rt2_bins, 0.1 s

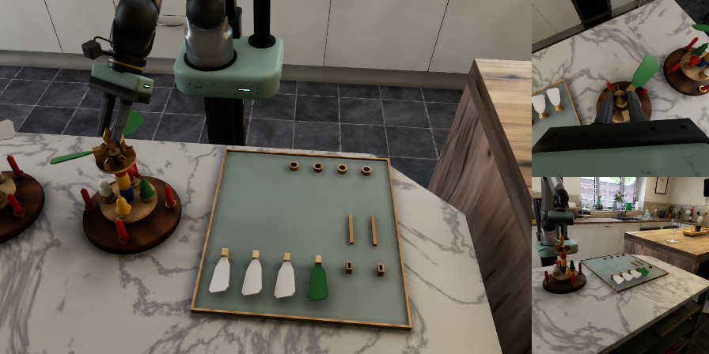R 641 -74 1107, 58 -23 -78, -37 -93 0, 22. Base. Camera 1302 287 1699, -69 -6 -72, -9 100 0

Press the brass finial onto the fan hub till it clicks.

0 128 128 126 128 128 128 254 128 128 128
